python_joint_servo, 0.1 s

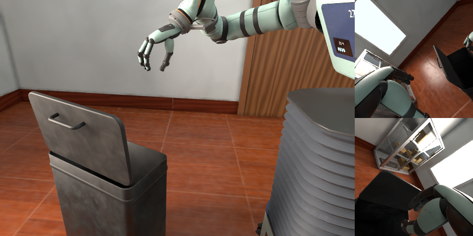R joints 83 55 -43 122 73 -96 73, 609 -79 723, 16 -1 -99, 85 50 14, 28, tips 13 21 104, 18 60 105, 3 63 105. L joints 124 79 -53 128 128 -123 120, 527 160 905, 0 0 -100, -100 0 0, 81, tips 13 10 103, 18 -89 104, 3 -90 105. Torso joints 20. Camera 501 551 859, 7 -91 -41, -100 -9 3
right.servo_j([1.448, 0.958, -0.749, 2.124, 1.280, -1.670, 1.268])
right.gripper.move(0.028)
right.move_thumb(0.013, 0.021, 0.104)
right.move_index(0.018, 0.060, 0.105)
right.move_middle(0.003, 0.063, 0.105)
left.servo_j([2.165, 1.371, -0.926, 2.233, 2.235, -2.143, 2.087])
left.gripper.move(0.081)
left.move_thumb(0.013, 0.010, 0.103)
left.move_index(0.018, -0.089, 0.104)
left.move_middle(0.003, -0.090, 0.105)
torso.move(0.020)

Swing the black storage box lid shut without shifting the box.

right.servo_j([1.471, 0.846, -0.776, 1.988, 1.191, -1.529, 1.029])
right.gripper.move(0.016)
right.move_thumb(0.014, 0.034, 0.101)
right.move_index(0.018, 0.050, 0.103)
right.move_middle(0.003, 0.056, 0.104)
left.servo_j([2.164, 1.372, -0.925, 2.233, 2.235, -2.141, 2.086])
